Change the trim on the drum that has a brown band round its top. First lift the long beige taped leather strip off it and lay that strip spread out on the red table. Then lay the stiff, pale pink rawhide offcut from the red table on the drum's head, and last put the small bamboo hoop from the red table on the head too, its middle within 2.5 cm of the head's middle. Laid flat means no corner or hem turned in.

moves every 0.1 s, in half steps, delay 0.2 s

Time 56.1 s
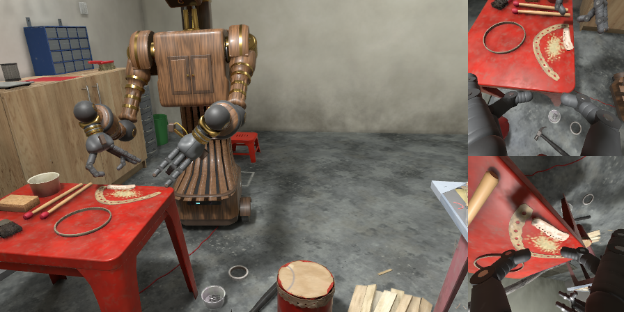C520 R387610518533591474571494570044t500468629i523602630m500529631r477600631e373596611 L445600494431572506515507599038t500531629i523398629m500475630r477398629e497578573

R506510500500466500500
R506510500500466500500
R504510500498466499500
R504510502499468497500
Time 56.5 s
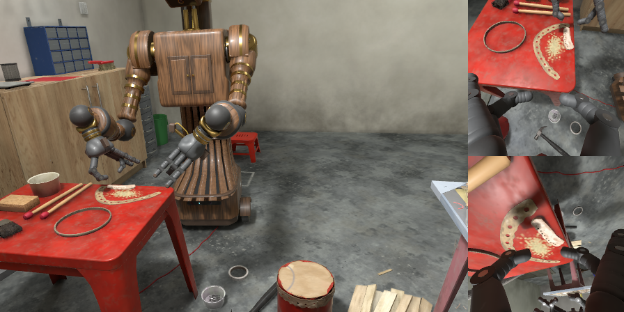C520 R389613518539591483550495587044t500468629i523602630m500529631r477600631e373595607 L446601494431572506515506599040t500530629i523398629m500472631r477398629e497578573

R501508503499470497500 L497500501500502500500
R502506501499476497500
R502506501500484500500
R502502501500490500500
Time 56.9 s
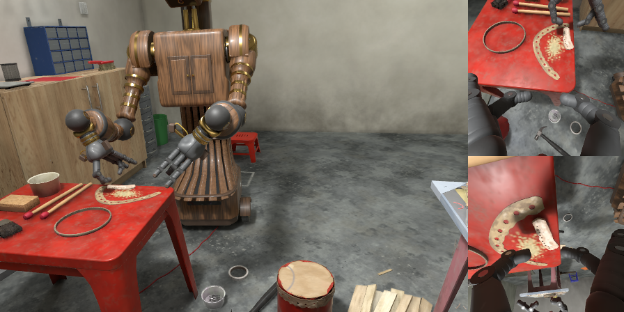C520 R390615519543590492527495596044t500468629i523602630m500529631r477600631e373593603 L445601494431572506516507599041t500530629i523397629m500472631r477397629e497578573

L502498501
hold
R500500500
L500500500
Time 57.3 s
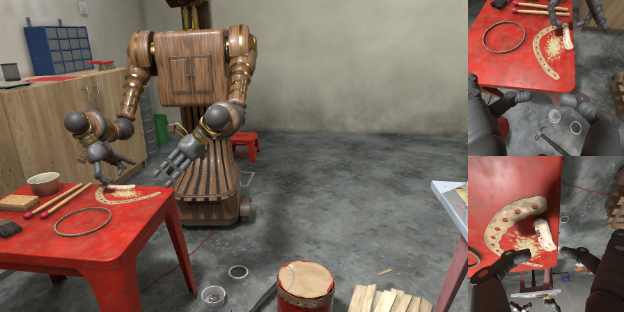C520 R390616519544590495521495598044t500468629i523602630m500529631r477600631e374592602 L445601494431572506516506599041t500530629i523397629m500472631r477397629e497578573

R500506500
R500516500
R502524501
R501528498
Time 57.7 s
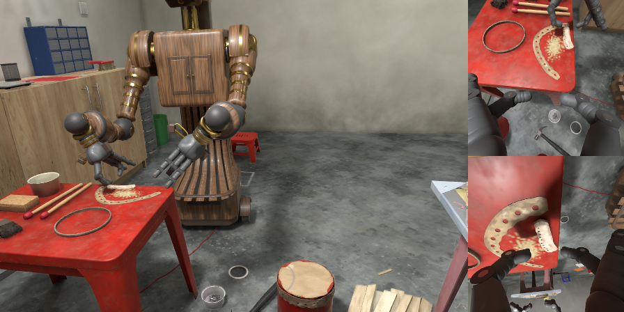C520 R390617519544590495521495598044t500468629i523602630m500529631r477600631e374592602 L446601494431572506516506599041t500530629i523397629m500472631r477397629e497578573

R499528497 L498500499
R498524499
R500516500
L500500500
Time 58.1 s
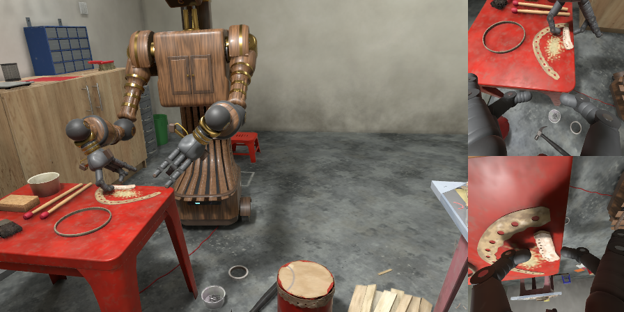C520 R390623518544590495522495598044t500468629i523602630m500529631r477600631e375593603 L446601494431572506516506599041t500530629i523397629m500472631r477397629e497578573

hold
hold
R502504501t500505501i500501499m500496500r500502498 L502498501
Rm500495500
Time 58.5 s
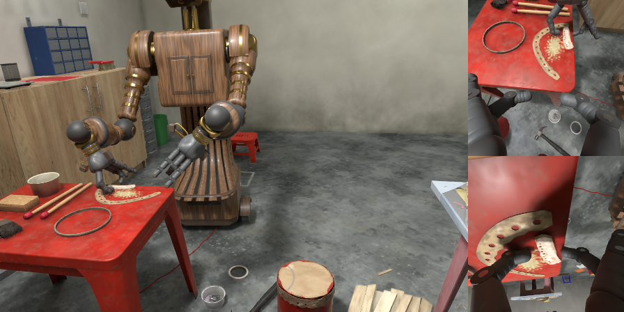C520 R390624518544590494522496598043t500469628i523602630m500529631r477600631e375593604 L445601494431572506516506599041t500530629i523397629m500472631r477397629e497578573

R501504503t500505501m500495500
Rm500495500r500503497 L500500500
Rt500503501m500495500
Rm500495500
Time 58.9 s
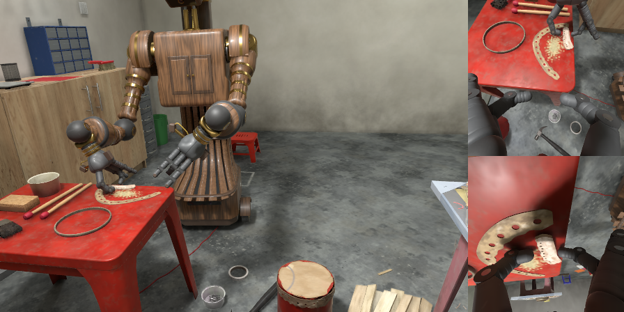C520 R391624518544590494521496598034t500473628i523601631m500525631r477599632e375593604 L446601494431572506516506599041t500530629i523397629m500472631r477397629e497578573

Rt500498500m500495500
Rm500495500
Rm500495500
Rt500497501m500495500
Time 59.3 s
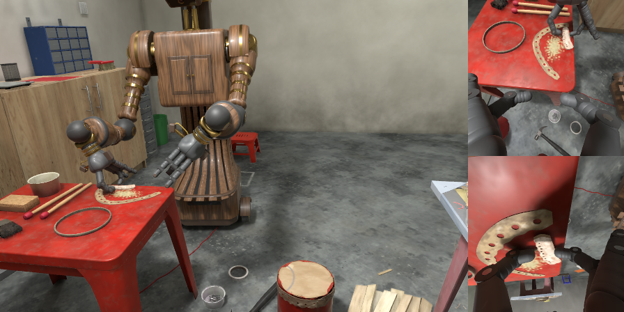C520 R391624518544590494521496598027t500474628i523601631m500519631r477599632e375593604 L446601494431572506516506599041t500530629i523397629m500472631r477397629e497578573

Rm500495500
R497504501m500495500 L500500500
R500504500m500495500 L503500499
Rt500502501m500499499
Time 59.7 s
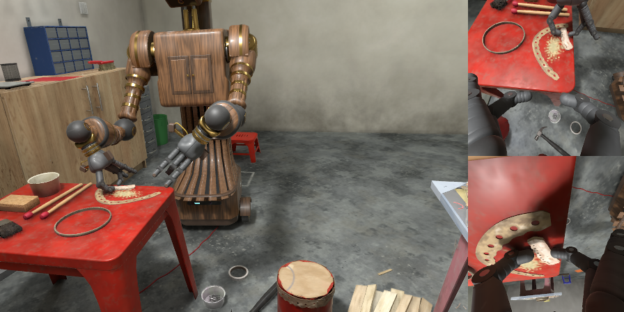C520 R390624518544590494522496598023t500473628i523601631m500514631r477599632e375593604 L445601494431572507516507598041t500530629i523397629m500472631r477397629e497578573

Rt500505500i500500499m500495497r500502498
Ri500499500r500501499
Rt500505500i500499501m500494497
Rt500505500m500493497r500501499
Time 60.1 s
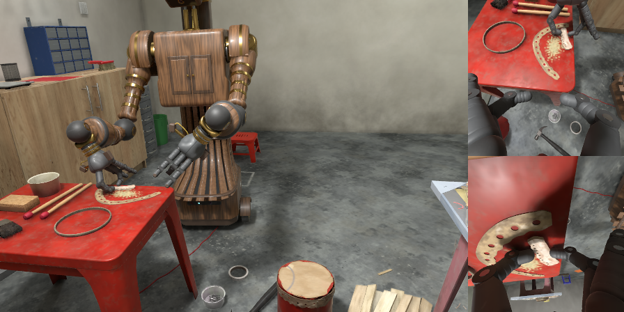C520 R390624518544590495521496598022t500474628i523600632m500513631r477599633e375593604 L446601494431572506516506599041t500530629i523397629m500472631r477398629e497578573

R501504503t500505499i500501499m500492496r500501499
R499504502t500506499m500491496r500500499 L497500501
hold
Rt500506498i500497502m500490495r500501499
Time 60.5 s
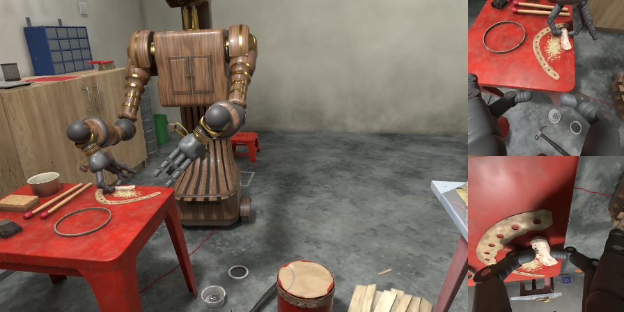C520 R391624518544590494521496598020t500475628i523598633m500513631r477596635e375593604 L446601494431572506516507599041t500530629i523397629m500472631r477398629e497578573

Rt500507498i500496503m500489495
R499494502i500495504m500488494r500502498
R501482503t500507497i500495504m500487493
R501472503t500510496m500486493r500502499 L500498500
